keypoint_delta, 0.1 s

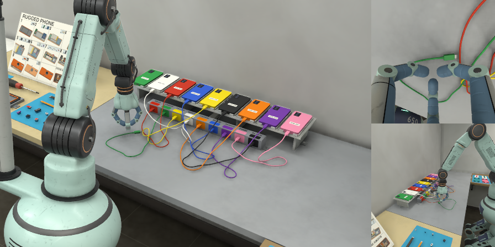R -222 977 1561, 0 100 -1, 93 0 -37, 16, tips 0 -16 133, 14 8 133, -14 8 133. Base. Camera 1019, 0 53 85, 100 0 0

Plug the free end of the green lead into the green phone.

R504509506493500489507501510t500500499i500500500m500500499 B500500500
